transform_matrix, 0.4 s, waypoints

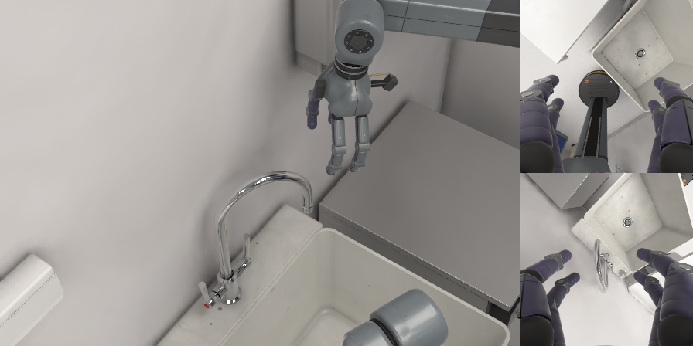R 524 -605 1291, 16 3 -99, -12 99 1, 106, tips 22 -66 176, 22 59 176, -22 59 176, -22 -59 176. L 527 -95 1230, 0 0 -100, 0 -100 0, 151, tips 22 88 176, 22 -88 176, -22 -88 176, -22 88 176. Camera 749 446 2491, -5 -64 -77, -99 14 -5
right matrix: -0.981 -0.115 0.155 0.524 -0.112 0.993 0.032 -0.605 -0.158 0.014 -0.987 1.291; gripper: 0.106; thumb: 0.022 -0.066 0.176; index: 0.022 0.059 0.176; middle: -0.022 0.059 0.176; ring: -0.022 -0.059 0.176
left matrix: 1.000 0.000 0.000 0.527 0.000 -1.000 0.000 -0.095 0.000 0.000 -1.000 1.230; gripper: 0.151; thumb: 0.022 0.088 0.176; index: 0.022 -0.088 0.176; middle: -0.022 -0.088 0.176; ring: -0.022 0.088 0.176

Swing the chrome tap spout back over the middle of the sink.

right matrix: -0.936 -0.207 0.285 0.578 -0.196 0.978 0.068 -0.618 -0.293 0.007 -0.956 1.275; gripper: 0.076; thumb: 0.022 -0.052 0.176; index: 0.022 0.041 0.176; middle: -0.022 0.041 0.176; ring: -0.022 -0.041 0.176
left matrix: 1.000 0.000 0.000 0.526 0.000 -1.000 0.000 -0.095 0.000 0.000 -1.000 1.230
